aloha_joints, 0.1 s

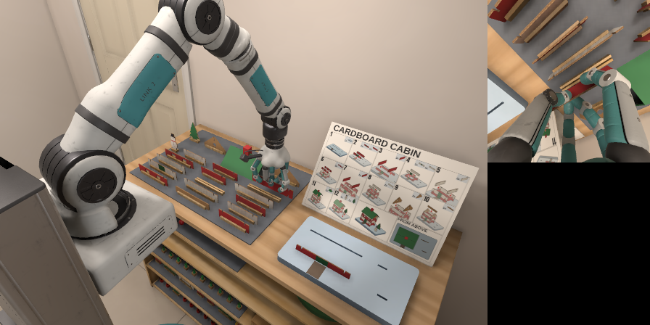R joints 13 44 101 0 35 -8, 584 -118 891, 0 0 -100, 100 -8 0, 2, tips 0 -5 146, 41 -13 147, 6 9 146, -6 9 146, -41 -13 147. Torso joints 760. Base. Camera -161 -499 1577, 67 45 -59, 55 -84 -1
[0.223, 0.770, 1.766, -0.002, 0.607, -0.145, 0.01, 0.000, -0.005, 0.146, 0.041, -0.013, 0.147, 0.006, 0.009, 0.146, -0.006, 0.009, 0.146, -0.041, -0.013, 0.147, 0.760, 0.000, 0.000, 0.000]

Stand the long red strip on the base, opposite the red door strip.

[0.312, 0.743, 1.778, -0.023, 0.619, -0.217, 0.00, 0.000, 0.007, 0.138, 0.040, -0.013, 0.147, 0.000, 0.000, 0.139, 0.001, 0.001, 0.140, -0.040, -0.013, 0.147, 0.760, 0.000, 0.000, 0.000]
